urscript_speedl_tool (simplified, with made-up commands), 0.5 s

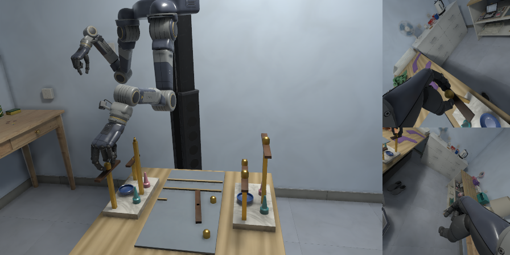R -619 205 1563, 0 100 1, -46 1 -89, 15, tips 15 26 124, 15 68 125, 6 43 74, -10 41 66, -21 39 59. L -300 409 812, 0 100 1, 56 -1 83, 28, tips 15 -26 124, 24 -68 125, 6 -69 125, -10 -40 63, -21 -39 57. Base. Camera 605, -2 34 94, 100 5 0

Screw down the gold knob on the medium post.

right: speedl(in_tool([0.000, 0.000, 0.000, 0.00, 0.00, 0.00]), a=5)
right: rq_move(215)
right: set_thumb([0.000, 0.000, 0.000])
right: set_index([0.000, 0.000, 0.000])
right: set_middle([0.000, 0.000, 0.000])
right: set_ring([0.000, 0.000, 0.000])
right: set_little([0.000, 0.000, 0.000])
left: speedl(in_tool([0.000, 0.001, 0.001, 0.01, 0.00, -1.90]), a=5)
left: rq_move(182)
left: set_thumb([0.000, 0.000, 0.000])
left: set_index([0.000, 0.000, 0.000])
left: set_middle([0.002, -0.001, 0.000])
left: set_ring([0.000, 0.000, 0.004])
left: set_little([-0.001, 0.000, 0.003])
set_base([0.000, 0.000, 0.000])
